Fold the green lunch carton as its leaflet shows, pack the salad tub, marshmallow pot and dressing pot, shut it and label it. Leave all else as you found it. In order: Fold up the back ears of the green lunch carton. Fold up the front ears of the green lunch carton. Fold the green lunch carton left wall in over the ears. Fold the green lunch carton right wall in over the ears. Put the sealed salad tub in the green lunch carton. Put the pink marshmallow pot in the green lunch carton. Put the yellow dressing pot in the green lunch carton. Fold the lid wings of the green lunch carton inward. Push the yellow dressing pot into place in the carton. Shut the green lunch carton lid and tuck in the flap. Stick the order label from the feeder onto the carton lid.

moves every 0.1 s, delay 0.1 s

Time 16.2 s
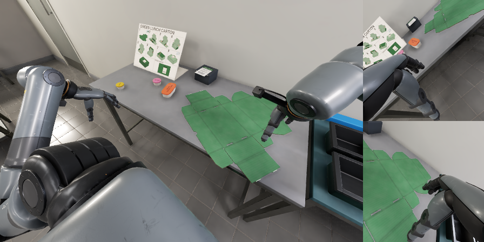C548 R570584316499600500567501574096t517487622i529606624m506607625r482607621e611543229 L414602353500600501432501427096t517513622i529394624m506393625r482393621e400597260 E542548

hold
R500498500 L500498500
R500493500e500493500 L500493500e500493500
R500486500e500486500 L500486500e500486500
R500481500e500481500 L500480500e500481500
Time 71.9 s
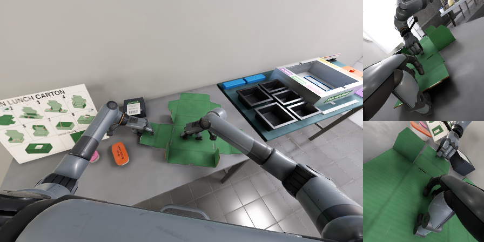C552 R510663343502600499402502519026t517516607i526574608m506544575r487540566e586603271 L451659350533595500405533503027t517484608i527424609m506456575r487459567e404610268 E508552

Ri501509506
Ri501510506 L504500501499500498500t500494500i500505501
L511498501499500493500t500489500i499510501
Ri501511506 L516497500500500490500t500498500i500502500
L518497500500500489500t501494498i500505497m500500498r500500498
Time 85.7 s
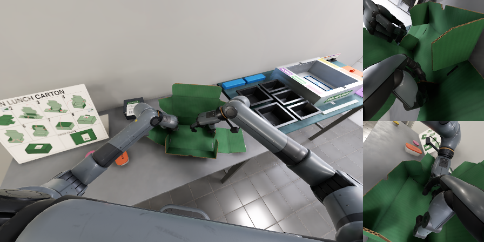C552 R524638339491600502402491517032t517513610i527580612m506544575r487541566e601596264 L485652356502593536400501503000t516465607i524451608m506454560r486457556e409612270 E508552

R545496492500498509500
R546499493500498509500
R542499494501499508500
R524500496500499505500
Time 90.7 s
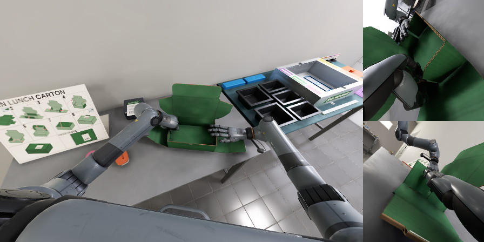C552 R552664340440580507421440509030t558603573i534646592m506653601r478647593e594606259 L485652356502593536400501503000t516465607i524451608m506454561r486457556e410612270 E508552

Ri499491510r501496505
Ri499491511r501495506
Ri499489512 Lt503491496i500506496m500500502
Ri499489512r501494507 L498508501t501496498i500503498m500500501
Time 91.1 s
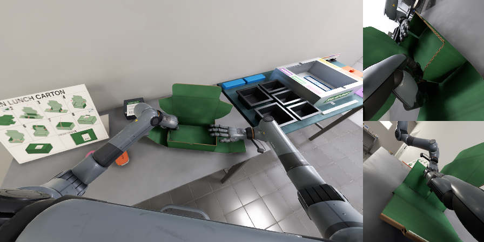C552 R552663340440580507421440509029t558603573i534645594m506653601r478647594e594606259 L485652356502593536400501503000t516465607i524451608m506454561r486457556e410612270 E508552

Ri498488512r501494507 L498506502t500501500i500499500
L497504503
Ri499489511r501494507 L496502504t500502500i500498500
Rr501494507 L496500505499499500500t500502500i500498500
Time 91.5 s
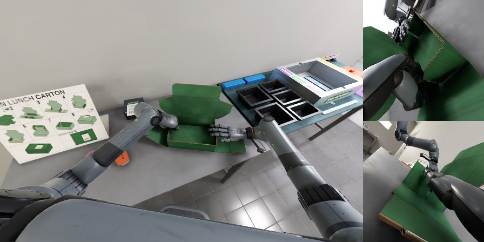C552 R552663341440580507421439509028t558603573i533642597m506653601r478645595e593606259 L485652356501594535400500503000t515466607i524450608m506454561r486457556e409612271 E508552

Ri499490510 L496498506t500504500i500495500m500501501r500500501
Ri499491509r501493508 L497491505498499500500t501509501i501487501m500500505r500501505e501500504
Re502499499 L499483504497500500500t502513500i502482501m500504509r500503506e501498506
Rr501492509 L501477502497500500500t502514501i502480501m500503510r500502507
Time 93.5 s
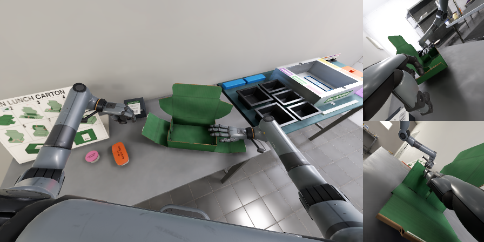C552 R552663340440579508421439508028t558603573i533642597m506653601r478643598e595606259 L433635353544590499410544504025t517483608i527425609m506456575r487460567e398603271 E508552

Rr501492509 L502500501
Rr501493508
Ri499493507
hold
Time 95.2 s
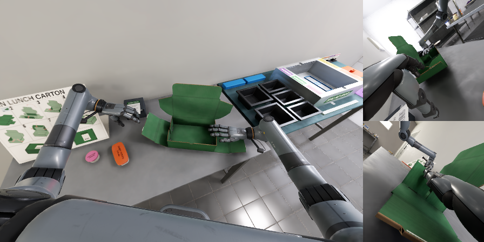C552 R552663341440579508421439508029t558603573i533644595m506653601r478644597e594606259 L432635353544590499410544504095t517511622i529395624m506404625r484410623e398603271 E508552

Lr499489498
Lt500501500
Lm500499500
hold
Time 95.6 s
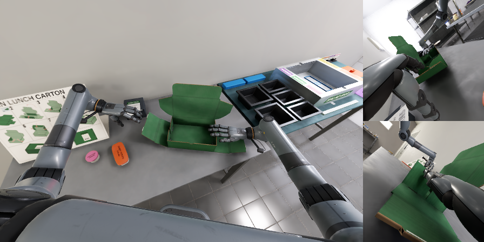C552 R552663341440579508421439508029t558603573i533644595m506653601r478643598e594606259 L432635353544590499410544504096t517513622i529394623m506393624r482394621e398603271 E508552

hold
L501512497500494496500t500497501i499507501m500504500r500503500
L501524494500487492500t500491502i499513501m500510500r501509500
Ri499492508 L504528493500485491500t500489502i499515501m500513500r501512500
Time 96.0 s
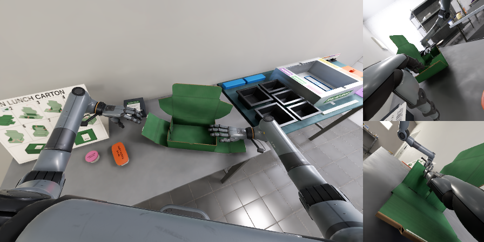C552 R552663340440579508421439508029t558603573i533644595m506653601r478643598e594606259 L433639352548588501412548498096t517512622i529398624m506395624r482395621e398605269 E508552

L508524495501486492500t500489501i499512500m500513500r501512500
Ri499492508 L517513497501492492500t500488500i499512500m500513500r501512500
Ri499492508 L524500498501497493500t500490500i499510500m500512500r501512500
Ri499492508 L527494499501500493500t500489500i500505500m500511500r501512500
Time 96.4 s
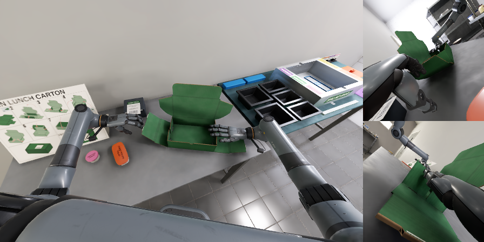C552 R552663341440579508421439508028t558603573i533642597m506653601r478643598e594606259 L438646350558581511420559485068t517497624i527415625m506411624r484410621e403612259 E508552

Ri499492508 L526494500501501493500t500491500i500503500m500505500r500505500
Ri499492508 L526497501502502492500t500497500m500503500r500504500
L526500501502504492500t500497500
L525501500500506494500t500500499i500501500
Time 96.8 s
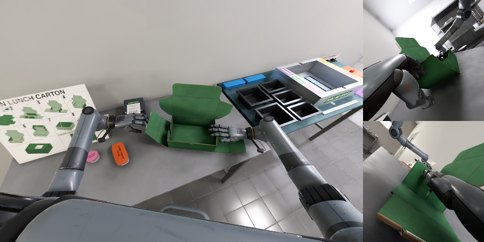C552 R552663341440579508421439508027t558603573i533641598m506653601r478643598e594606259 L450643349567574511427568489053t517489624i527419625m506419624r484418621e408615258 E508552

L525501499500507497500t500494500i500504500m500502500
L525502500500508499500t500488499i499508500m500504500
Ri499493507r501491510 L525504502500509500500t500499500i500499500m500500501
L523508503500509500500i500497500m500499500
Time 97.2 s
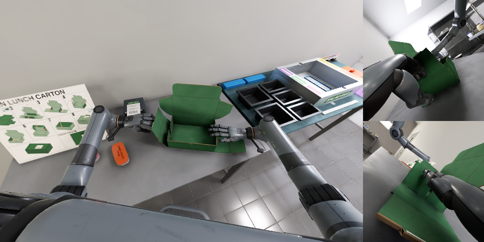C552 R552663341440579508421439508027t558603573i533641598m506653601r478643598e594606259 L461644348571571504430571497041t517481623i526425625m506422624r484420621e412616262 E508552

Rr501492509 L523508503500508500500m500496500
L523498502m500496500
Rr501492509 L523487500m500495501
Ri499494506 L523484498
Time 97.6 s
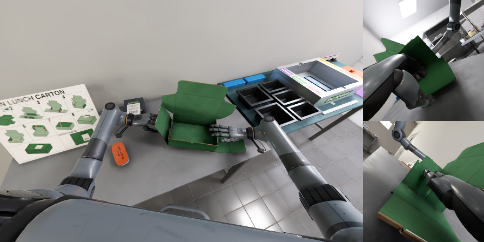C552 R552663340439579508421439508027t558603573i533641598m506653601r478645597e594606258 L470644349571570498430571503048t517486623i527420625m506422624r484420621e416616267 E508552

Rr501493508 L523485498m500496501
Ri499495506r501492509 L524489499
Rt501500501i500498503 L526494499499500501500m500496500
Rr501491509 L527502499499501505500
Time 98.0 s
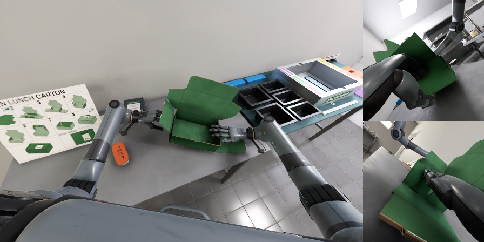C552 R553663341440579508421439508026t558603573i533639600m506653601r478645597e595606259 L478637348571570498430572503047t517486623i526424624m506421624r484420621e418617266 E508552

Rt499500501i500499502 L527510499500501510500i501494501
R499514498t499500500i500498502r501494506 L523513500501501514500i501492501
Ri500498503 L517513499500501517500i501491501m500494501
Rt496501500r501495504 L513511499500500518500i501490501
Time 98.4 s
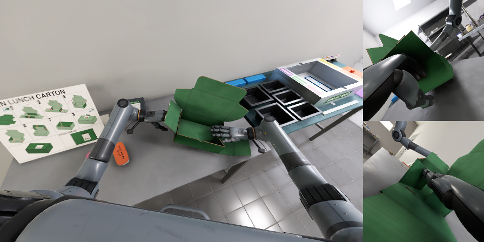C552 R553663340439579508421439507030t560602574i533644595m506653601r479640602e595606259 L485639348562579498422562504047t517486623i526424624m506421624r484420621e418618267 E508552

Rt498501500i500499500r500497502 L510509500501500517500m500495501
R500513499i500503496r500499501 L507506501501500512500m500495501
R499512500t499501500r500500501 L506504502500500506500
R499512499t500500499i500503496r500501499
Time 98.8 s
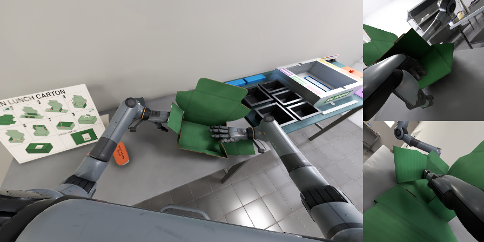C552 R553663340442581509419441507026t558603574i533640600m506653601r479639602e595606258 L486641347547588499412547504050t517486623i527418625m506421625r484420621e417616269 E508552

Rt500500499r500499501 Lm500494501
Rt501500500r500501498 L504504502i500498500
R498512500t500500501r500501499 L500508502499500500500
R496512500t500500501r500501499 L493512502499501497500i500499500
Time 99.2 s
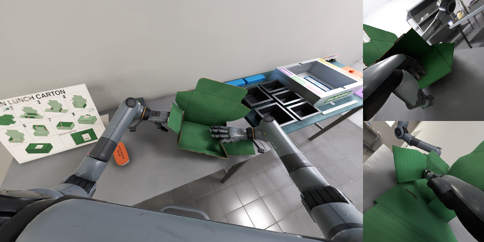C552 R553663340442581509419442507027t558603574i533640600m506653601r478641600e596606258 L486642347547588499412547504051t517486623i527418625m506420625r484420621e416616269 E508552

R495511500r500502499 L488513503499501495500
R495511500r500501500 L485513503499501494500i500502500
R494512500r500501500 L481511502499500494500i500503500
R494512500r500498502 L478509503500499495500m500498500
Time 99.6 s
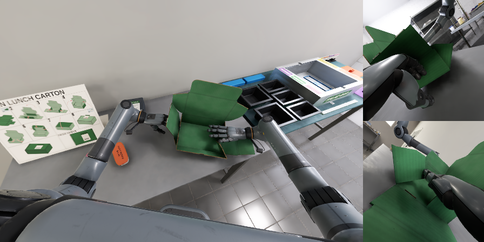C552 R551663341442581510419442507027t558603574i533640600m506653601r478645596e595606258 L480646348555584497417555505053t517486623i527417625m506417625r484420621e416616268 E508552

R494512500t501500500r501496504 L477509503500499495500m500500499
R495512500r500499501 L477509504499499495500m500501499
Rr500501498 L474506504499497498500m500502499
R500512499t498501500 L470502505500496502500m500502500
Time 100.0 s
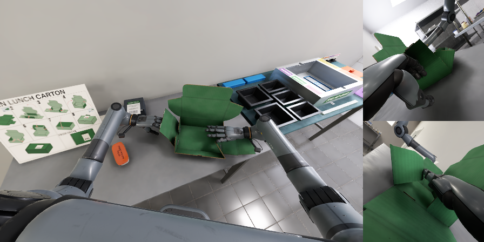C552 R549663341443582510419442506027t559603574i533640600m506653601r478642601e594607258 L470650348561579498421561503052t517486623i527419625m506417625r484420621e414616267 E508552

Rt499500500r500502496 L466500505500496504500m500503500
Rr500502496 L464498505499496506500
Rr500502495 L464491505499496510500e478489496
L465482506499498514500
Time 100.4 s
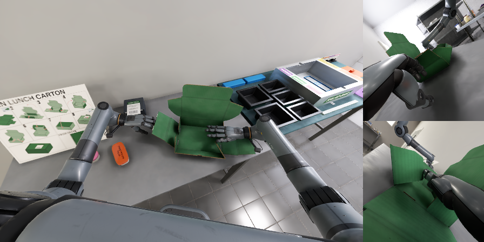C552 R549663341443582510419442506027t558603574i533640600m506653601r478643599e594607258 L454649350555583502417555498050t517486623i527419625m506419625r484420621e409614265 E508552

R500512499r500501496 L477471506499502516500
Rr500501497 L492462506499505516500
Rr500499500 L500473504499504510500
Rr500499502 L501491503
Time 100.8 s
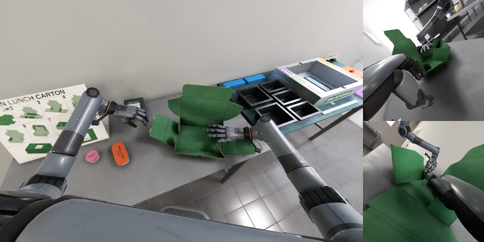C552 R549663341443581510419442507027t558603574i533640600m506653601r478645593e594607258 L445635351535594501406535500050t517486623i527419625m506420625r484420621e399607267 E508552

hold
Rr500499503 L500502502500500500500
hold
Rr500498503
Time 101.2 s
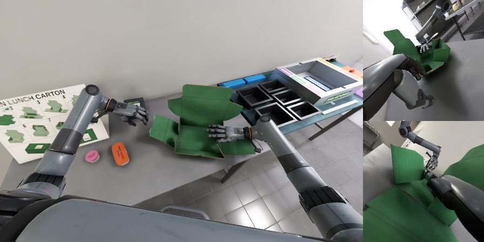C552 R549663341443581510419442507027t558603574i533640600m506653601r478645594e594607258 L445634351534594500406534501050t517486623i527419625m506420625r484420621e399605268 E508552

L503501502t500498500i500502500m500502500r500502500
Rr500498503 L518494503500502505500t500492500i499508500m500508500r501508500
L537487503500504511500t500488500i499512500m500512500r501512500
Rt500501500r500500501 L547488503502504512500t500496500i500502500m500501500r501506500
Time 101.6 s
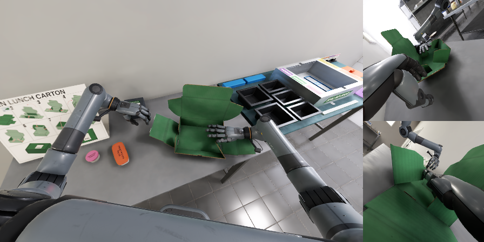C552 R549663341443581510419442507027t558603574i533640600m506653601r478645596e595607258 L450632351529596500404529503042t517482623i526424625m506424625r485424621e399605269 E508552

Rr500499502 L549495503505502510500t500501500i500502500m500501500r500501500
Rr501498503 L548500502506500508500t500498500i500503500m500503500r500502500
R499511499495500500500 L548502501507499506500
Rr501497503 L549502502508500505500
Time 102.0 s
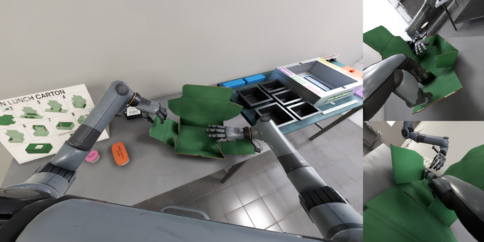C552 R549663341443581510419442507027t558603574i533640600m506653601r478645596e594607258 L471630351515599506401514506033t517479624i526429625m506429625r485429621e403605275 E508552

L549503502508500506500t500497499i500504499
L546503502508499506500t500492498i500506498m500503499
Rr500498502 L541506503509499505500t500499500i500500499m500501500
L525513506512498504500
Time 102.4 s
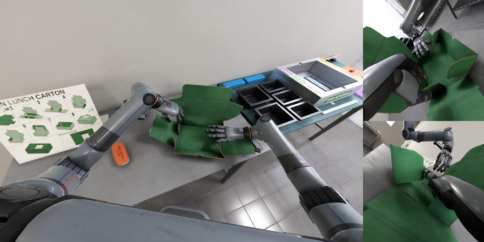C552 R549663341443581509419442507027t558603574i533640600m506653601r478643598e594607258 L491630351506598519400505507022t517472622i525435624m506433624r485431621e410607280 E508552

L508520509514497503500i500497501m500499500
Rr500498502 L499516507510498502500
hold
hold
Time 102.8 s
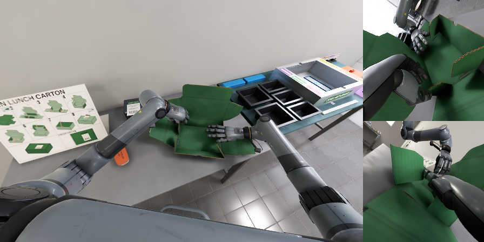C552 R549663341443581509419442507027t558603574i533640600m506653601r478642599e594607258 L495636354501594534400500504026t517474623i525432625m506432624r485431621e412610278 E508552

hold
Rr500500501 L500509502t500495500i500505500m500504500r500505500
L500516502
L501519502i500505500m500504500r500505500
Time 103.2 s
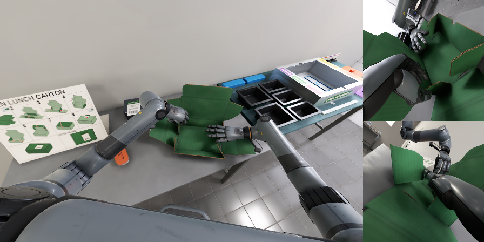C552 R549663341443581509419442507027t558603574i533640600m506653601r478643598e594607258 L495638354501594534400500504022t517473623i525434625m506434624r486433621e412610278 E508552

Rr500501500 L501519502t500496500i500505500m500504500r500506500
L500518501t500496500i500505500m500504500r500505500
Rr500501500 L500517501i500505500m500504500r500506500e503505494
Rr500501499 L500511502t500496500i499505500m500505500r500501500
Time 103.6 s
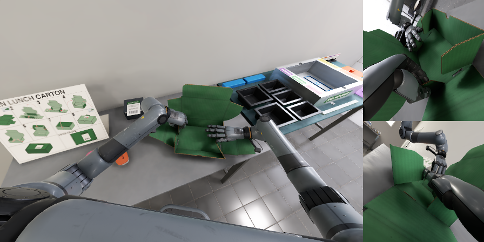C552 R549663341443581509419442507027t558603574i533640600m506653601r478645596e594607258 L495645354501594534400500504011t517467623i525440625m506439624r486439621e412611276 E508552

Rr500500501 Lt500496500i500505500m500505500
Lt500496500i499506500m500505500
Lt500496500i500501500m500499500
Lt500496500
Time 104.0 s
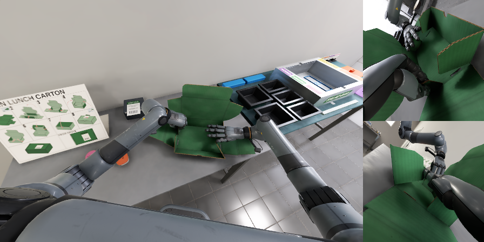C552 R549663341443581509419442507027t558603574i533640600m506653601r478646595e594607258 L495647354502594535400500504003t517463623i524445626m506443625r486440621e413612275 E508552

Rr501498502 Lt500496500
Lt500499500i500503499m500501500r500501500
Rr501498503 L500503502t500495498i499507498m500503499r500502499
L500507502t501490496i499510497m500505499r500503499
L500510502t502486494i499511496m500505498r500503499
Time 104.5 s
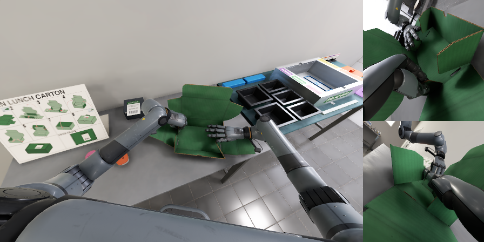C552 R549663341443581509419442507027t558603574i533640600m506653601r478645596e594607258 L495647354502594535400500504000t517460623i524445625m506442625r486440621e413612275 E508552

Rr501497503 L499510502
Rr501497503 Li499510496
hold
Rr500499500
R499510500
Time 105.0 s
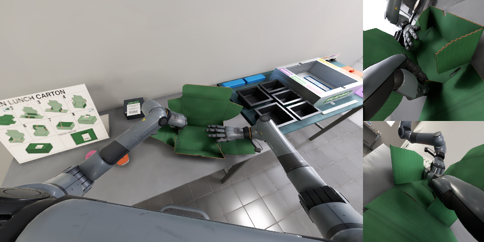C552 R549663341443581509419442507027t558603574i533640600m506653601r478643598e594607258 L495648354502594535400501504000t516459622i524446625m506443624r486441621e413613275 E508552

R499499500
R499487501r501498502
R499477502r500499502
R501473500r500501500 L498506501
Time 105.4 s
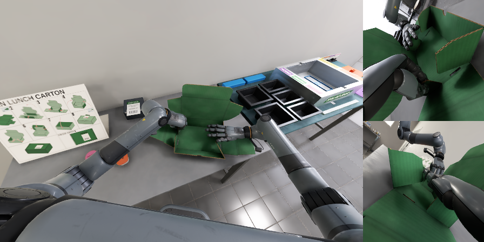C552 R548661340443582507419442508027t558603574i533640600m506653601r478642598e595606256 L495648354502594535400500504000t516460623i524446625m506443624r486441621e413612274 E508552

R505478496e513492492 L497503501
R512485492r500502498 L495500502
R518493488 L491500502
R520498486 L488501501
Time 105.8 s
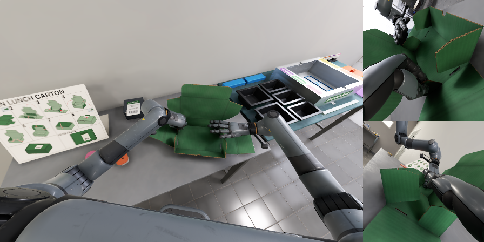C552 R551651338443582506419443509027t558603574i533640600m506653601r478643598e601603252 L494648354501594534400500504000t516460623i524446625m506443624r486441621e412612274 E508552

R512499490 L490506500
L494510500
L496510500t504487496r500502499
hold
